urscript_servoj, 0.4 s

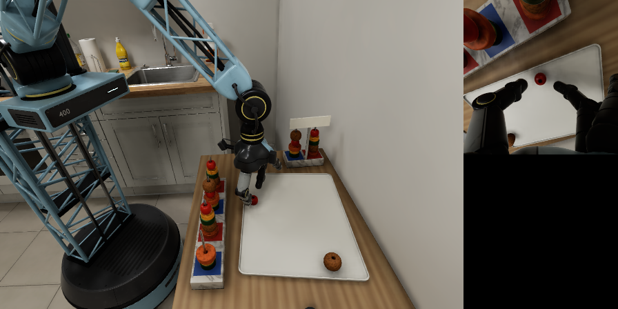R joints 17 54 24 96 -33 38 -56, 762 -6 57, -1 0 -100, 17 99 0, 51, tips 0 -38 176, 30 125 157, 0 36 178, -30 124 157. Torso joints 580. Camera 922 -511 546, -33 76 -56, 93 35 -7
servoj([0.3031, 0.9500, 0.4162, 1.6675, -0.5734, 0.6564, -0.9759])
rq_move(170)
set_thumb([0.000, -0.038, 0.176])
set_index([0.030, 0.125, 0.157])
set_middle([0.000, 0.036, 0.178])
set_ring([-0.030, 0.124, 0.157])
set_torso([0.580])

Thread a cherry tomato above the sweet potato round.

servoj([0.2883, 0.9914, 0.3942, 1.6566, -0.5881, 0.6232, -0.9653])
rq_move(218)
set_thumb([0.000, -0.022, 0.176])
set_index([0.030, 0.125, 0.156])
set_middle([0.000, 0.021, 0.178])
